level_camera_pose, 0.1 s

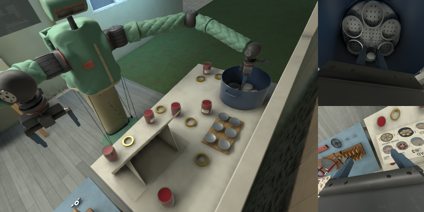R -409 416 339, 0 100 0, 75 0 66, 110. L 469 703 874, 0 100 0, -42 0 -91, 25. Base. Camera 1621, -10 70 71, 99 14 0
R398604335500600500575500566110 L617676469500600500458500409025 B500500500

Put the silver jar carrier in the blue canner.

L617676469500600500458500409050
